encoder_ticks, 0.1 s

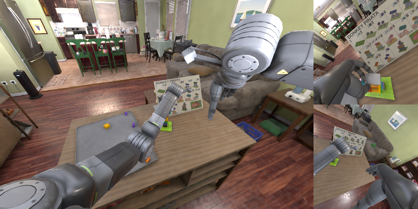R joints 114 18 -83 102 -101 96 -97, 437 6 427, 0 0 -100, 100 0 0, 96, tips 15 -12 123, 21 106 124, 4 106 125, -13 107 122, -28 104 102. L joints 55 -1 -8 61 -22 -90 47, 660 240 179, 2 -1 -100, -70 -71 -1, 13, tips 13 -32 122, 35 -65 125, 6 -55 123, -10 -43 56, -22 -42 51. Torso joints 373. Base. Camera 73 38 661, 73 35 -59, 43 -90 0
3349,2252,1107,3206,897,3136,939,96,15,-12,123,21,106,124,4,106,125,-13,107,122,-28,104,102,2675,2039,1957,2738,1798,1025,2586,13,13,-32,122,35,-65,125,6,-55,123,-10,-43,56,-22,-42,51,373,0,0,2048

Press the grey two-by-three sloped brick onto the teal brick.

3350,2252,1107,3207,897,3137,940,96,15,-12,123,21,106,124,4,106,125,-13,107,122,-28,104,102,2676,2040,1958,2738,1801,1023,2583,0,21,-72,102,18,-31,110,5,-42,116,-10,-43,55,-21,-42,51,373,0,0,2048
